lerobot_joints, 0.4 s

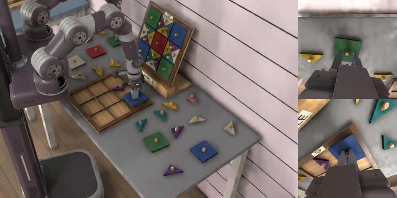R joints -15 50 25 89 0 15 19, 439 -87 58, 0 0 -100, -7 -100 0, 13. L joints 30 69 17 56 0 39 -22, 496 444 43, -1 0 -100, 14 -99 0, 32. Torso joints 822. Base. Camera 29 -1441 1389, 24 68 -69, 95 -33 1
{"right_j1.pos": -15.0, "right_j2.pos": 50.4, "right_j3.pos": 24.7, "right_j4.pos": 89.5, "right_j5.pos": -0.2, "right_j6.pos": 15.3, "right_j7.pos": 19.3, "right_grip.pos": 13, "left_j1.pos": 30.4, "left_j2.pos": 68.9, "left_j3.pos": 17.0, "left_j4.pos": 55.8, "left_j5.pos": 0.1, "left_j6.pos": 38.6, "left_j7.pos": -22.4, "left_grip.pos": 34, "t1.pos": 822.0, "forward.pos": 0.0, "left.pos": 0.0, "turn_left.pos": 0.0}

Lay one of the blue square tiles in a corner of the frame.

{"right_j1.pos": -14.9, "right_j2.pos": 52.9, "right_j3.pos": 25.1, "right_j4.pos": 87.9, "right_j5.pos": -0.3, "right_j6.pos": 14.0, "right_j7.pos": 19.3, "right_grip.pos": 0, "left_j1.pos": 30.5, "left_j2.pos": 71.6, "left_j3.pos": 16.6, "left_j4.pos": 53.9, "left_j5.pos": 0.0, "left_j6.pos": 38.0, "left_j7.pos": -22.6, "left_grip.pos": 34, "t1.pos": 822.0, "forward.pos": 0.0, "left.pos": 0.0, "turn_left.pos": 0.0}
